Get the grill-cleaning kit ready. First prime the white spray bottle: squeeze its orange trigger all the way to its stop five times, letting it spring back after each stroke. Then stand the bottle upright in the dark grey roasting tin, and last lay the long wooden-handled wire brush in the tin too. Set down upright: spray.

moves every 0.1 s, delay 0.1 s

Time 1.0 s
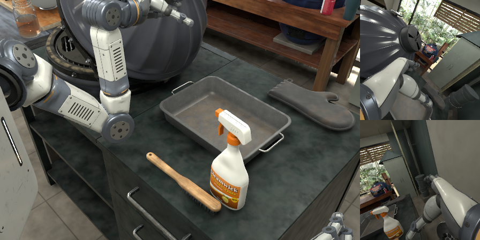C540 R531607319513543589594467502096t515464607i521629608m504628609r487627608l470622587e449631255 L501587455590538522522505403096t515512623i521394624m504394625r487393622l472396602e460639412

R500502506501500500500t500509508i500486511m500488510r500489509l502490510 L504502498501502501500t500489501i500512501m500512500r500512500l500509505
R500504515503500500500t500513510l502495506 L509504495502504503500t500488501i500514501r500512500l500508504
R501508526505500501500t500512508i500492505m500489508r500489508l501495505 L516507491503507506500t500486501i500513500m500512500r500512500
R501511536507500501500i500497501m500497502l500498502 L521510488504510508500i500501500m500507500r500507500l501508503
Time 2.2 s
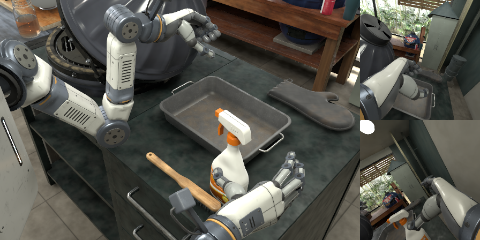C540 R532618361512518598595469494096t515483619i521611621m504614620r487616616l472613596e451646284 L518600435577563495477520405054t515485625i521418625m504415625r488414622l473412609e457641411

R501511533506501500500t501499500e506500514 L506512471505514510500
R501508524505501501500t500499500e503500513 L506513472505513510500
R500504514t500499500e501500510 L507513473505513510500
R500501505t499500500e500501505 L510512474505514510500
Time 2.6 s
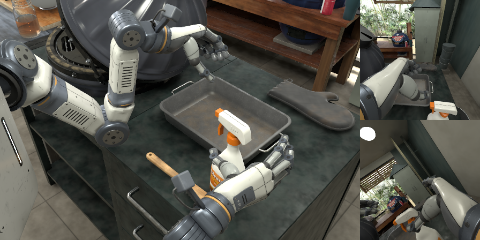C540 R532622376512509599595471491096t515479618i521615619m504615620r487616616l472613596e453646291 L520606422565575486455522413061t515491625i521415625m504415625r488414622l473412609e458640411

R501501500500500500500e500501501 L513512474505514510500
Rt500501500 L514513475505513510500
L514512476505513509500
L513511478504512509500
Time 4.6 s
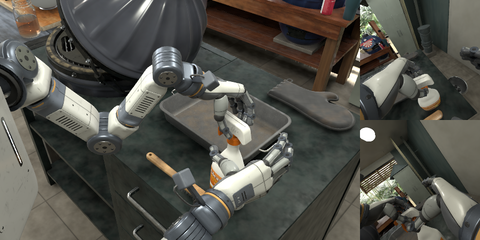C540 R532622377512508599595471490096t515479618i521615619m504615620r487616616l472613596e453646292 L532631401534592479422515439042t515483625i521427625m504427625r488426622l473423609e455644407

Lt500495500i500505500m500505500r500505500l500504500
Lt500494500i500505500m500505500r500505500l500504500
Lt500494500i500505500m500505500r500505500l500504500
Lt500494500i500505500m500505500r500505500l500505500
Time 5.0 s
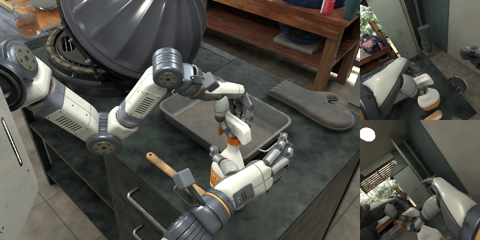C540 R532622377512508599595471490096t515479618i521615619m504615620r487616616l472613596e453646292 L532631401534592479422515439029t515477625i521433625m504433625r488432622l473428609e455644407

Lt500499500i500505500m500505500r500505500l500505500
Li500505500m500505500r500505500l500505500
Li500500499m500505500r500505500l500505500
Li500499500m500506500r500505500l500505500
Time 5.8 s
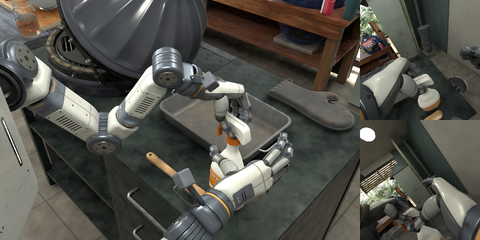C540 R532622377512508599595471490096t515479618i521615619m504615620r487616616l472613596e453646292 L532631401534592479422515439020t515476625i521440625m504442626r487444622l472442610e455644408

Lt503465486i499518493r501507497
Lt503465486i499519493m501511495l500501500
L500493500t502465486
L500483500i500520492
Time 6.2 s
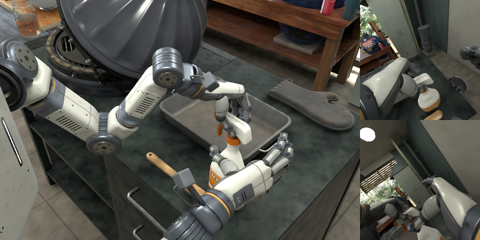C540 R532622377512508599595471490096t515479618i521615619m504615620r487616616l472613596e453646292 L532631401534592479422515439018t517473624i520439625m504442625r488445622l472444609e455644408

L501467500
L500453501501498499500
L500457502501493499500
L502474503500487500500
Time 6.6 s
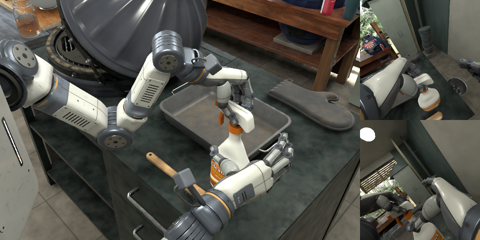C540 R532622377512508599595471490096t515479618i521615619m504615620r487616616l472613596e453646292 L533619401535592479423515438018t517474625i521440625m504442625r488445622l472445609e464637407

L504487503500483500500e514492477
L504493504500482500500e510498465
R499500499 L504496503500481500500e508497469
L504496504500481500500e507495477
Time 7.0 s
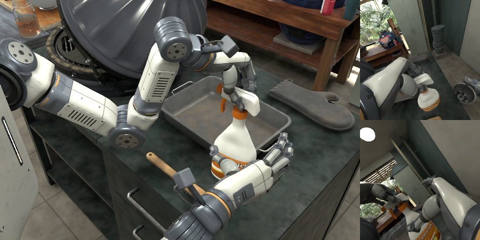C540 R532622377512508599595471490096t515479618i521615619m504615620r487616616l472613596e453646292 L534612403539591488439515422018t517474625i521440625m504442625r488445622l472445609e471633399

R500498505 L504496504500482500500t500464486e507494481
R502495513 L504495503501482500500e507492483
R503492521 L503495503501482500500e507491485
R504490526 L503495503500484500500e506491486
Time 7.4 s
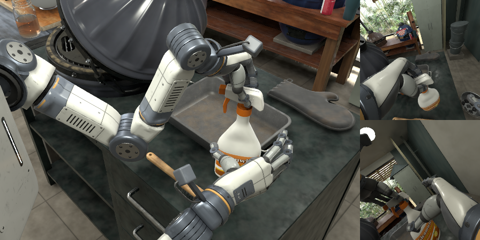C540 R533621380512508599595471491096t515479618i521615619m504615620r487616616l472613596e453646295 L537612405540592499463515408018t516474625i521440625m504442625r488445622l472445609e474630390

R504490525 L503496503500487500500e505492489
R504492519e508494514 L502496502500490500500e504494493
R502496511e507495505 L500497501500494500500e503496496
R500498504
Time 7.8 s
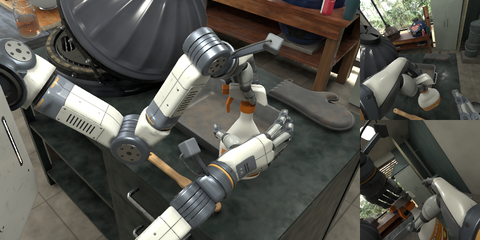C540 R534618390512508599595471491096t515479618i521615619m504615620r487616616l472613596e456644305 L538611407540591507483515403018t516474625i521440625m504442625r488445622l472445609e476627385

hold
hold
hold
hold
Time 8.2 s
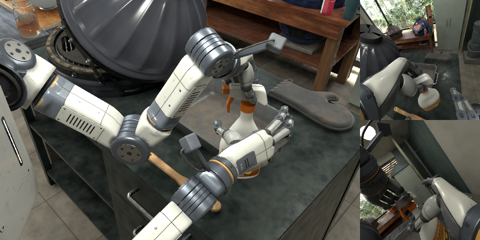C540 R535617392512508599595471491096t515479618i521615619m504615620r487616616l472613596e457644306 L538611407540591508485515402018t516474625i521440625m504442625r488445622l472445609e476626384

hold
R499499499
hold
hold
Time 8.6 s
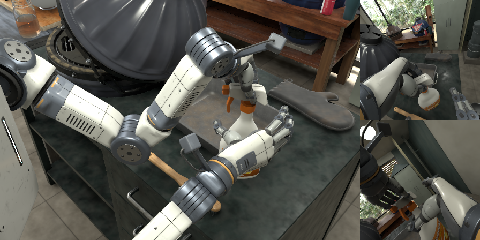C540 R534617391512508599595471491096t515479618i521615619m504615620r487616616l472613596e457644306 L538611407540591508485515402018t516474625i521440625m504442625r488445622l472445609e476626385

R499500501500499500500
R500501510500497500500
R502502518501494500500e523484492
R503502523501495500500e524482496
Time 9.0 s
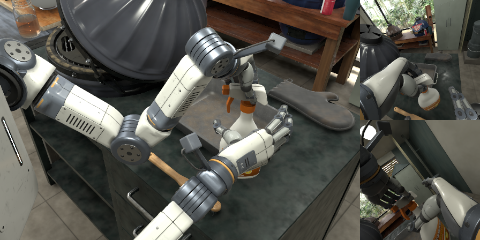C540 R534617393510508599595471493096t515479618i521615619m504615620r487616616l472613596e458643305 L538611407540591508485515402018t516474625i521440625m504442625r488445622l472445609e476626385

R503503522500498501500t500504503i500494504m500496503r500495503l500495504e516486506 Lt499465486m501509496
R500501521e508491512
R500501516500499500500t500503502i500492504m500495503r500495503l500495503e505494511
R500501508t500506503m500494503r500496503l500495503e502497507
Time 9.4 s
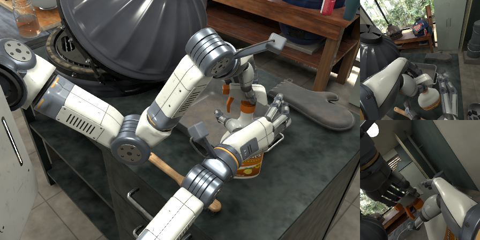C540 R535618403505508600596472497096t515482620i521611622m504612622r487612619l472609599e466636306 L538611407540591508485515402018t515474625i521440625m505442626r487444622l472445609e476626385

Rt500505502i500495502m500499500r500496502e500499503
R500499500t500516504i500491503m500496501
Rt500503501i500498500m500499500
Rt500509502i500496501m500496501r500494500l500496502
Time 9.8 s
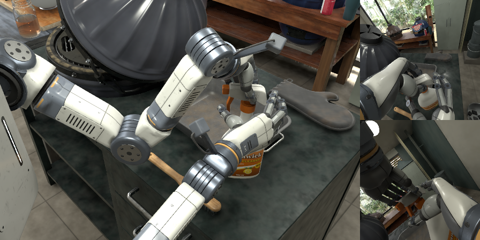C540 R535619405504508600596472498096t515490623i521603625m504608624r488607621l472605602e467635308 L538611407540591508485515402018t515474625i521440625m505442626r487444622l472445609e476626385

Rt501520503i500492502m500494501
Rt501536502i500485502m500490501
Rt501536501i500485502m500492501 Lt500465486i499518492m500510495r501508496
Rt503537499i499479500m500489500r500495500l501497502 Ll501502499
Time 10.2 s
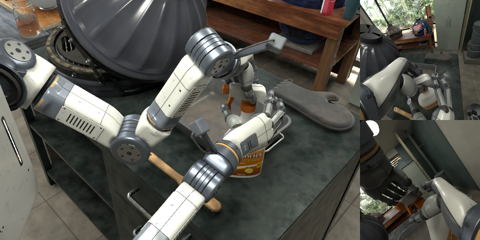C540 R535619405504508600596472498085t514499625i521597627m504600625r488602621l472601604e467635308 L538611407540591508485515402018t515474625i521440625m505442626r487444622l472444610e476626385

Rt505531498i499478500m500491500r500493500l501494503
Rt506529497i499477499m500493500r500493500l501494503
Rt507531496i499476499m500493500r500495500l500495502
hold
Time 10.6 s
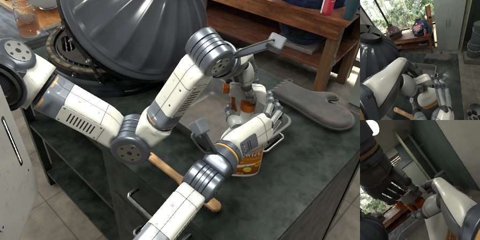C540 R535619405504508600596471498070t512508626i522593626m504592626r488595621l473596606e467635308 L538611407540591508484515402018t515474625i521441625m505442625r487444622l473445609e476626385

Rt505524498i499483500m500496500
Rt501508501i499495501m500499500r500501500l500501500
Rt500499500i500502500m500502500r500503500l500503499
Rt500498501i500504501m500504500r500505500l501502499
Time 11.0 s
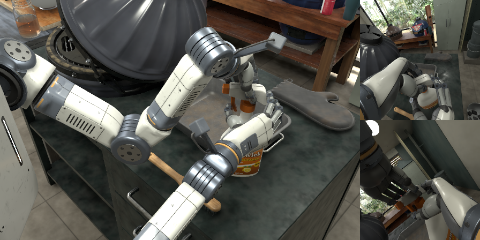C540 R535619405504508600596471498071t512505626i522593626m503591626r488592621l472594607e467635308 L538611407540591508484515402018t515474625i521441625m505442625r487445622l473445609e476626385

Rt500502501i500501501m501505500r500506500l500505498
Rt502495499i500510497m501515499r500512500l500512494
Rt503493498i500510496m500513499 Lt501464486i499517493r501507497l499500500
Rt503492497i500512495m500507499l500505497
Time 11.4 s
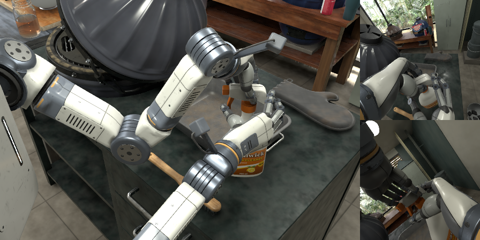C540 R535618405504508600596472498092t513493624i521599626m504600626r488601621l472601604e467635308 L538611407540591508485515402018t515474625i521441625m505442625r487445622l473445609e476626385

Rt503492497i500506498r500502500
Rt501498500i500502499l499500500
Rt499505502i500493501m500494500r500494500l499495503
Rt499513503i500488502m500488501r500487500l500491505
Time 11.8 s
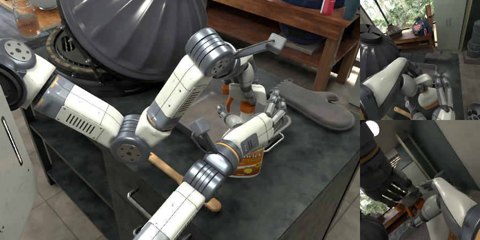C540 R535618405504508600596471498096t516484622i521607624m504607625r488608621l472605602e467635308 L538611407540591508485515402018t515474625i521440625m505442625r487445622l472445609e476626385

Rt500512502i500491501m500487500r500488500l500490505
Rt500509501i500488500m500488500r500488500l500490504 Ll501501500
Rt500505501i500499500m500501500r500496500l500497501
Rt500518502i500495501m500501500
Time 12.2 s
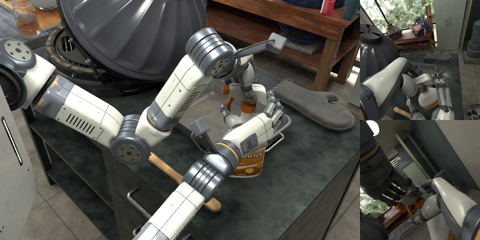C540 R535619405504508600596472498083t515495624i521594625m504593625r488593621l472593608e467635308 L538611407540591508485515402018t515474625i521440625m505442625r487445622l472445609e476626385

Rt501534501i499487501m500496500
Rt502543499i499480501m500491500
R500499499t504538498i499478501
Rt505533496i499475499m500489499r500497500l500498501
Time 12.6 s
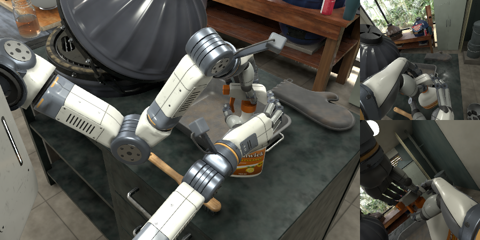C540 R535619405504508600596471498072t513506626i521593626m504593625r488592621l472593608e467635308 L538611407540591508485515402018t516474625i521440625m505442625r488445622l472445609e476626385

Ri499475499
Rt506531496
hold
Rt506533496
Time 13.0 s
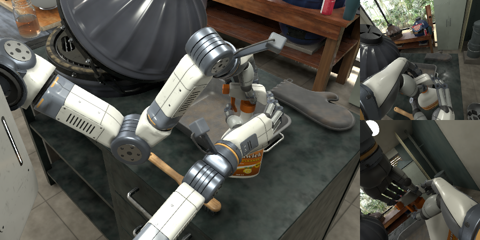C540 R535619405504508600596471498069t513507626i521592626m503590625r488589621l472591608e467635308 L538611407540591508485515402018t516474625i521440625m505442625r488445622l472445609e476626385

hold
hold
R500497500
Rt507533496
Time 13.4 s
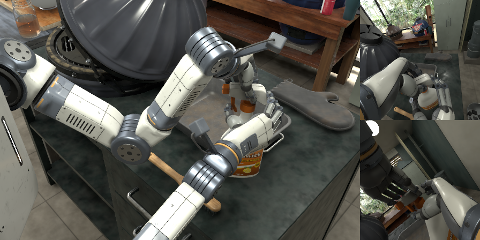C540 R535619405504508600596471498069t513507626i521592626m503589625r488589621l472591608e467635308 L538611407540591508485515402018t516474625i521440625m505442625r488445622l472445609e476626385

hold
hold
Rt504517499i499488500m501496500
Rt499500500i501500500m501500500
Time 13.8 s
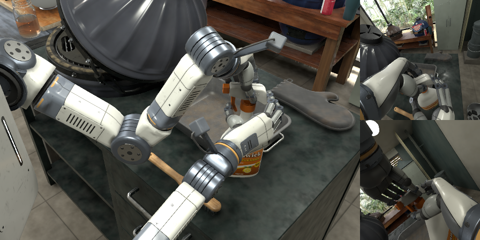C540 R535618405504508600596471498069t513506626i521592626m503589625r488589621l472591608e467635308 L538611407540591508485515402018t516474625i521440625m505442625r488445622l472445609e476626385

Rt500498500i500502500m500502500r500502500l500502499
Rt500500501i500504500m500504500r500505500l500504498
Rt501497501i500506501m500513500r500516500l500511495
Rt503494500i500507500m501515500l500511495
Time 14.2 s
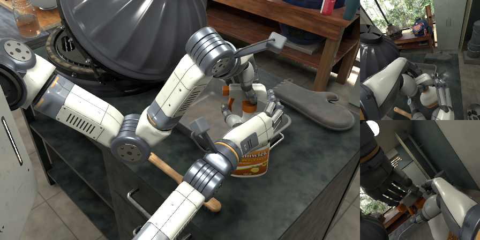C540 R535618405504508600596471498083t511496624i521595626m503593625r488591621l472593608e467635309 L538611407540591508485515402018t516474625i521440625m505442625r488445622l472446609e476626385

Rt504495498i500506499m501510499r500508500l500507497
Rt504496499m501502500r500502500
Ri500502499m501498500
Rt500509501i499487500m500488500r500488500l500493503
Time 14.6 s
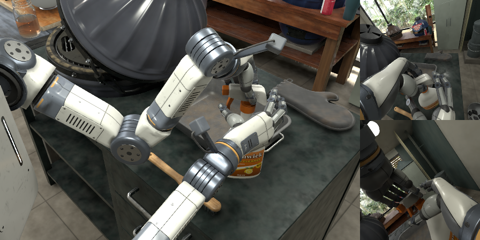C540 R535618405504507600596471498096t516488623i522603625m504607625r488605622l472603603e467635308 L538611407539592508484515402018t516474625i521440625m505442625r488445622l472446609e476626385

Rt499512502i499486501m500488500r500488500
Rt499511501i500488500m500488500r500489500l500496502
Rt499501501i501500500m500499500r500495500
Rt500514503i500493500m500499500r500497500l501494503
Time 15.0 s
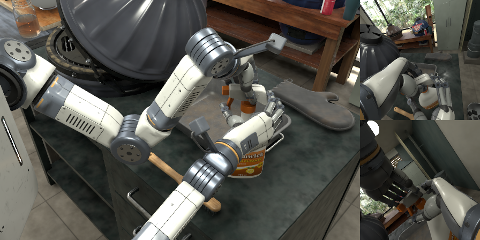C540 R535618405504508600596471498084t516493623i521592625m504594625r488593622l472597606e467635309 L538611407540591508485515402018t516474625i521440625m505442625r488445622l472446609e476626385

Rt501531503i499484501m500495500r500498500
Rt501543500i499478500m500491500
Rt502540499i499477499m500491499
Rt505534497i499475498m500489499r500498500l500498501
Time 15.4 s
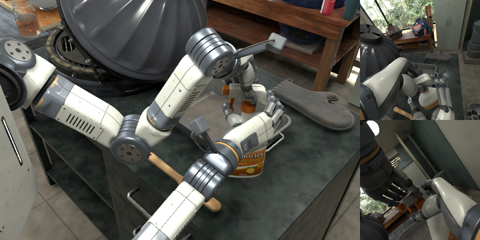C540 R535618405504508600596471498074t514502626i521591626m504592625r488589622l473591608e467635308 L538611407540591508485515402018t516474625i521440625m505442625r488445622l472446609e476626385

Ri499474498m500489499
Rr500498500
Rl500499500
hold
